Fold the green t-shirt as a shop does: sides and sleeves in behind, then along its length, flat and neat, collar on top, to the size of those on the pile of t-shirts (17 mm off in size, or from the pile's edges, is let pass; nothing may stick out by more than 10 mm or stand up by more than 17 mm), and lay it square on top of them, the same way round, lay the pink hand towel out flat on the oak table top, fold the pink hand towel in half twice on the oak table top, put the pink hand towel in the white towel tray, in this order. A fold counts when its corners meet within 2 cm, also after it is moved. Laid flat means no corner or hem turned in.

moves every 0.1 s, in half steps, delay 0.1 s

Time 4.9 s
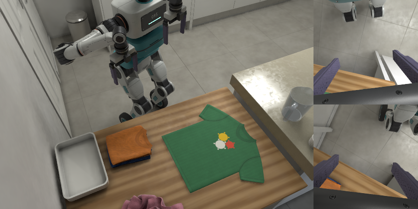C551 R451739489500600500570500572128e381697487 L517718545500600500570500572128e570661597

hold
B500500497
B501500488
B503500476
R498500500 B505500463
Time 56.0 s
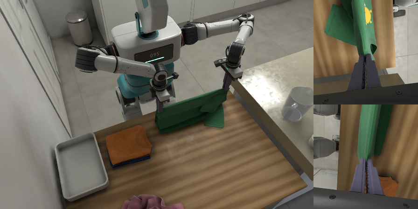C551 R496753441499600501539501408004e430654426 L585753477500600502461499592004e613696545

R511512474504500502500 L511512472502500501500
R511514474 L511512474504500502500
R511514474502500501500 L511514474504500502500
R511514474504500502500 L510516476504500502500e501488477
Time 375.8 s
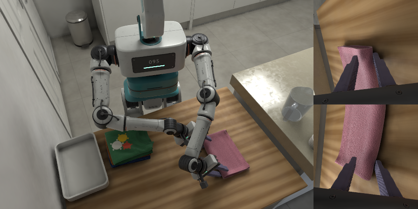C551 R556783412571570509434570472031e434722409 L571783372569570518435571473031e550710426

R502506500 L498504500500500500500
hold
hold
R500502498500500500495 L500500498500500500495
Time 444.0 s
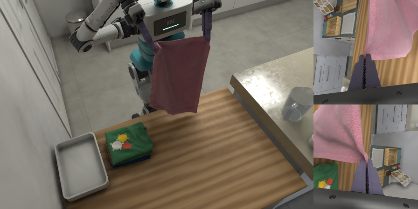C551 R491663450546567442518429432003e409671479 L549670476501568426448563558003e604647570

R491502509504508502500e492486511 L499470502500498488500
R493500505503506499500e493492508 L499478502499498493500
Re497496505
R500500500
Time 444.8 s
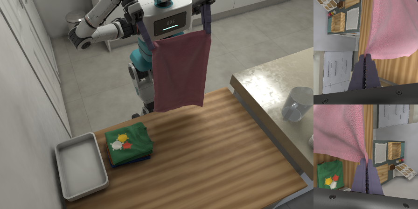C551 R489663452541569440514431429003e408669481 L549663477508567426452567556003e600643570

hold
hold
hold
L500498500
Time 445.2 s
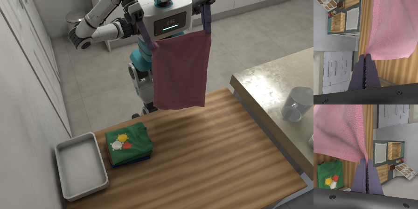C551 R489663452541569440514431429003e408669481 L549663477508567426452567556003e600643570

hold
hold
L500500500
hold
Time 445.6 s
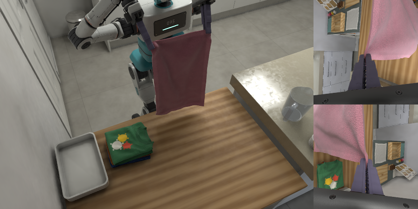C551 R489663451541569440514431429003e408669481 L549663477508567426452567556003e600643570

hold
hold
hold
hold
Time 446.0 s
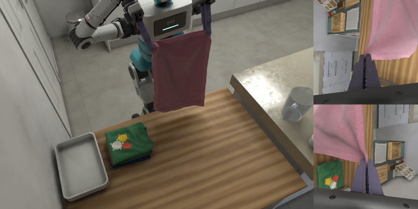C551 R489663451541569440514431429003e408669481 L549663477508567426452567556003e600643570

hold
hold
hold
hold
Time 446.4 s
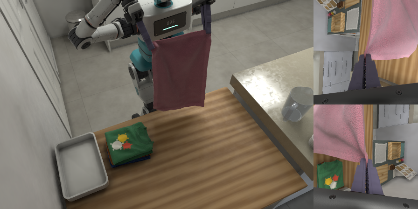C551 R489663451541569440514431429003e408669481 L549663477508567426452567556003e600643570

hold
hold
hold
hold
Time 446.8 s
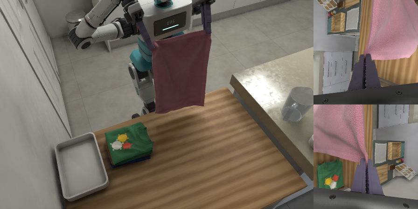C551 R489663451541569440514431429003e408669481 L549663477508567426452567556003e600643570

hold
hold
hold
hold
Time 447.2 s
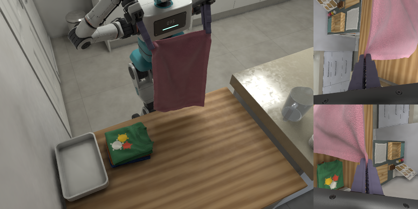C551 R489663451541569440514431429003e408669481 L549663477508567426452567556003e600643570

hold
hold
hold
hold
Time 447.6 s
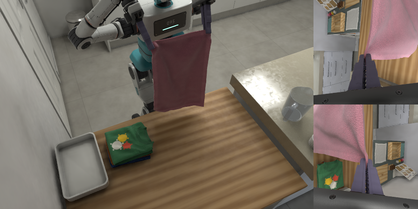C551 R489663451541569440514431429003e408669481 L549663477508567426452567556003e600643570

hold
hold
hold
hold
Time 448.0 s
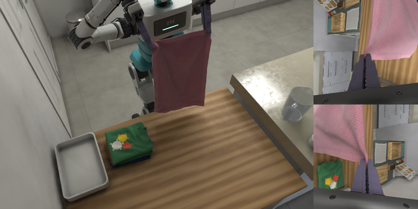C551 R489663451541569440514431429003e408669481 L549663477508567426452567556003e600643570

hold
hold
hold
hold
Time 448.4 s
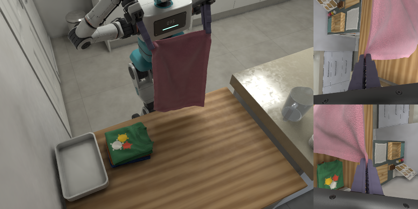C551 R489663451541569440514431429003e408669481 L549663477508567426452567556003e600643570

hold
B493500500
B480500500
R497498505 B464500500
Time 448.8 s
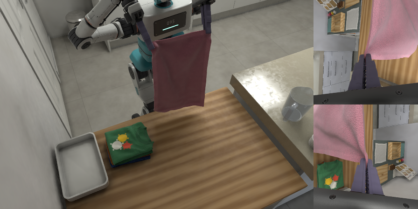C551 R489664452541569441514431429003e408669482 L549664477508567426452567557003e599643571

B452500499
B446500499
B445500500
B451500500
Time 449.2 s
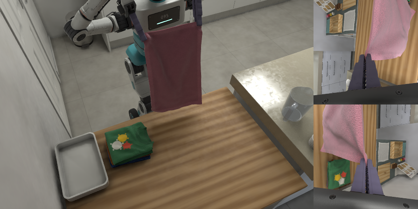C551 R479663469541569440514431429003e398669498 L539663494507567426452567556003e590643587

B462500500
B476500499
R503504495502500501500
hold
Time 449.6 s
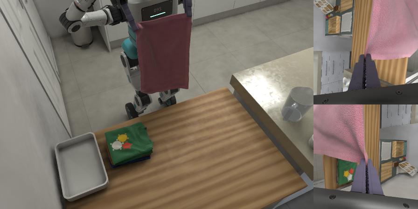C551 R470663485541569440513430429003e390669514 L530663510508567426452568556003e581643603

R503502495
hold
hold
hold
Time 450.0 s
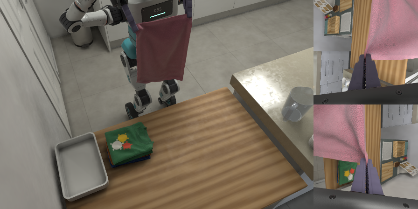C551 R471663484541569441514431429003e390669513 L531663509507567426452567557003e582643602

hold
hold
hold
hold
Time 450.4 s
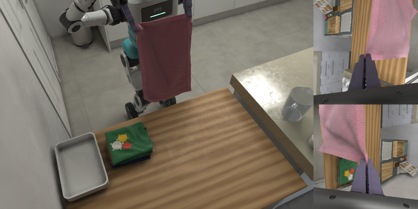C551 R471663484541569441514431429003e390669514 L531663509507567426452567557003e582643602

R504506505 L504506505
R510512510 L510512510
R516520516 L516520516
R520526518 L520526518
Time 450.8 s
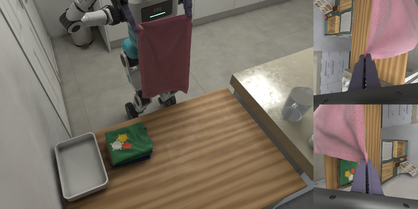C551 R472665485541569440514431429003e390669514 L532665510507567426452567556003e583644603

R518532517 L518532517
R516538516 L516538516
R512542511 L512542511
R510544507 L510544507
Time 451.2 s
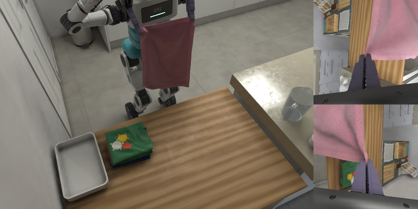C551 R476671489541569440514431429003e391670513 L536671514507567426452568556003e589647607

R504546502 L505546503
R501548498 L503548499
R503546495 L503548495
R505544491 L503544490
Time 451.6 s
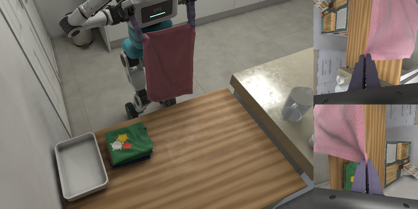C551 R477681489541569440514431429003e388675512 L537681515507567426452567556003e592651607

R505540487 L506540485e506510494
R509536480 L509536480
R510530474498500499500 L512530474498500499500
R514526466 L514526466
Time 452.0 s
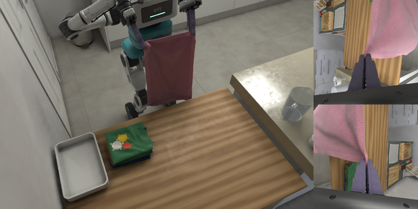C551 R478690486541569441514431429003e386679512 L538690512507567426452567556003e594654605

R517522461496500498500 L517522461496500498500
R518520459496502498500e502506496 L518520459496498498500
R518518459 L518518459496498498500
R517516457496500498500 L519516458
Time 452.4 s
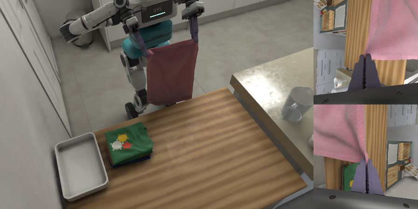C551 R482696478541568439513429430003e386682511 L542696504508566425452569555003e594657601

R517518457496500498500 L519518458496500498500
R517518457497502496500 L519518458
R519516458 L517516457496500500500
R519514458496500498500 L517514457494498499500e495508484
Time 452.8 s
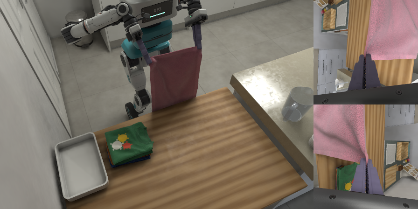C551 R486700469542566438512428432003e388684509 L546700494509565424453570554003e594661597

R519514458496500498500 L519514456495498497500
R517512457495502497500 L519510456
R519512456 L519512456496500498500
R520512454496502498500 L519512456495498497500
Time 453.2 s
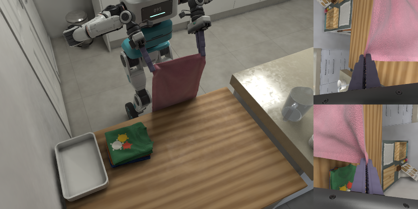C551 R489703460542564436511426433003e391686507 L550703485511563423453572552003e593663593

R519512456496502498500 L519510456494498499500
R519510458495500497500 L518510455
R518510455495500497500 L519510456496500498500
R518510455496502498500 L519510456495498497500
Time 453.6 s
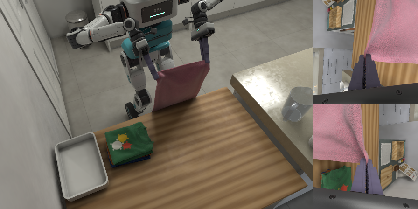C551 R494706449542562434510424436003e396688504 L554706474512560421453573549003e591667587

R519508456496502498500e518498492 L519510456495498497500
R519508456495502497500 L519508456495498497500
R518506455495500497500 L519506456
R518508455495500497500 L518506455494500499500e485510478
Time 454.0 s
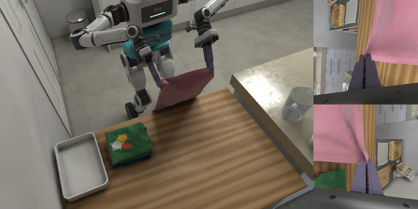C551 R498707440542560432508423437003e399688503 L558708465514558420454575547003e589670583

R519506458 L517506457494498499500
R517504461496502498500 L516506463495498497500
R512504470496502498500 L514504471
R507504479 L509502480
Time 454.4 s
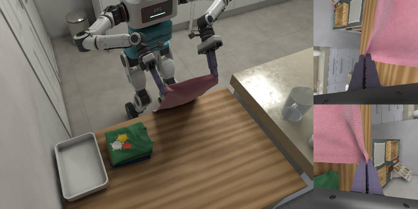C551 R502709431543558430507421439003e404689501 L562709456515556418454577544003e586672578

L504500489
R501498498498500499500
L500498500497500501500
R500500500
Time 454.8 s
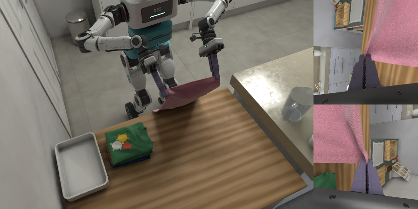C551 R503709428543556429507420440003e406690500 L563710453515555418455578544003e584673577

hold
hold
R503498495498500499500 L503500495
R506498489 L506498489
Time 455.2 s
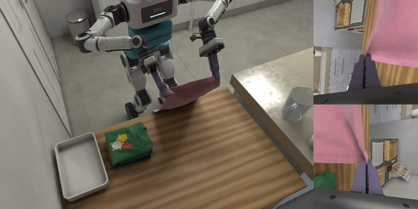C551 R503710428543556429507420440003e406690500 L563709453515554418454578543003e585674577

R508498481498502499500 L508498481498498499500
R509496475 L509496475496498498500
R511496472496500498500 L511496472
R514494471 L512494470496500498500
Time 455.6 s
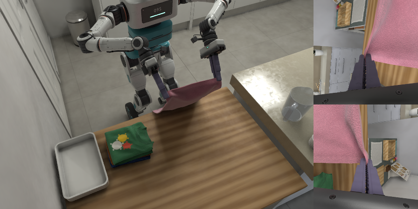C551 R505709424542556429506420441003e408690499 L564709449516554417454578542003e583675575

R512494470496500498500 L515494469
R515494469496502498500 L515496469496498498500
R513496468496502498500 L515496469
R512496470 L512494470496500498500
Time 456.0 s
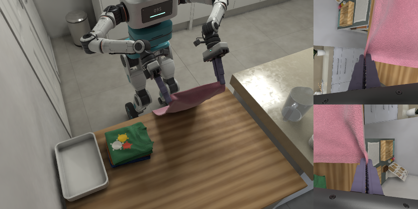C551 R508708417543554427505418443003e414690498 L568708442517552416455579541003e577677570

R511496472496500498500 L513494473496500498500
R512496474 L512496474
R509498480 L507496479496498498500
R505498487498502499500 L506496485
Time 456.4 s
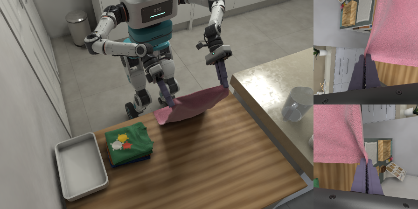C551 R510707411543552427505417444003e418690497 L570707437517551416455580540003e574679567

R503498495
R501498498498500499500
L500500500
hold
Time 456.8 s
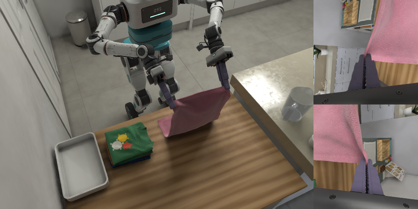C551 R511707409543552426504417444003e419690497 L571707435518550415455581538003e572680566

hold
hold
R501500498 L500502500
R502506496 L502506496
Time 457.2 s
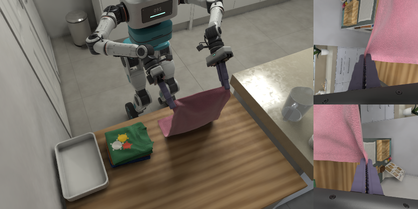C551 R511707409543552426504417444003e419690497 L571707435518550415455581538003e572680566

R505514496 L506512494498500499500
R508522493496500498500 L507520492
R509528491 L511528492496498498500
R512532491496502498500 L513532489495498497500
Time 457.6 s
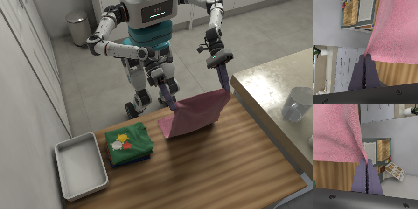C551 R512710408543551426504417445003e420692497 L572710434518550415456581538003e572681565

R511534488494502499500 L511536488
R511536488 L511536488497500496500
R507538490496502498500 L508538489496498495500
R507538492 L507536492
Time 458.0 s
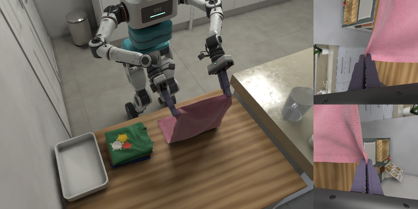C551 R514717406543548424503415448003e422696497 L574717431520548414457583536003e571686564

R506540494496500498500e500512500 L506538494499498497500
R503540495e500512500 L505538496499500497500e494510494
R501538498 L501540498499500497500e497514496
R499538502 L499540502e503518499
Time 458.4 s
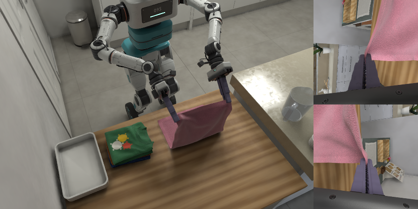C551 R515726405543546423502414449003e422699496 L575726430522546414458584534003e570690563

R499538506 L497540505501500498500e504518500
R494538511504500502500 L496536511503502499500
R491538516504498505500 L493536517506502501500
R491536520506498506500 L493534521509502500500
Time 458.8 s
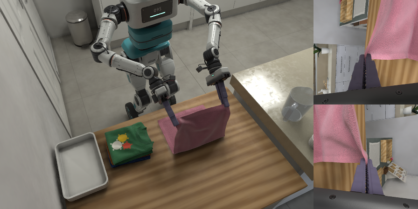C551 R515735406543548424503415448003e421703497 L574735432521547414459584536003e572693563

R490534522506500506500 L490534522509502500500
R488532526507500504500 L488532526509502500500
R489530528507498504500 L489532528507502499500
R488528530505498503500 L488528530506502501500
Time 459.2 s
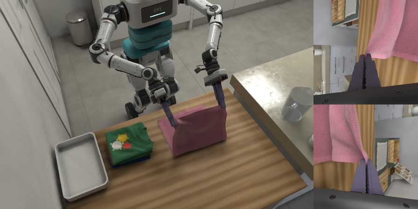C551 R513742411542553426506417444003e419704497 L573742436520552417459582541003e575694565

R486526529504498505500 L488528530506502501500
R486528529504498505500 L488526530507502499500
R486528529505500503500 L488528530507500499500
R488528530505500503500 L486528529507502499500
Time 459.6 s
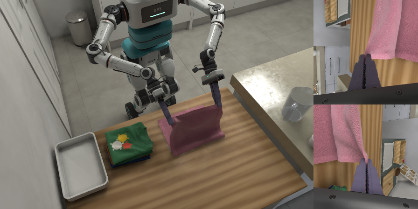C551 R510748417541556429509419442003e414706498 L570748443519556419460580545003e579694567

R488528530507498504500 L486530529507502499500
R488530530507498504500 L488530530509502500500
R488530530507498504500 L486530529509502500500
R487530527504500505500 L487530527507502499500
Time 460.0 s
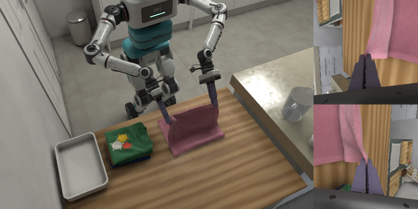C551 R507754424541560431511422438003e411707499 L567754449518560422460577550003e582694569

R487530527504500505500 L489530528506502501500
R489530528507498504500 L489532528506502501500
R489530528507498504500 L489532528507500499500
R488532526505498503500 L487530527507500499500
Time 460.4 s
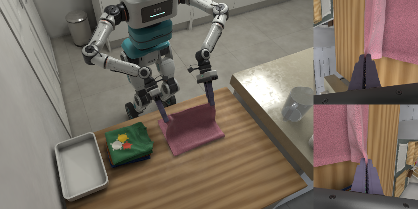C551 R505761430539564434514425435003e408709500 L565761455517563425461575554003e584696571

R488532526504500505500 L488530526507502499500
R490534526504500505500 L488532526506502501500e504504502
R490534526504498505500 L488534526506502501500e502502501
R490530522505498503500 L489532524506502501500
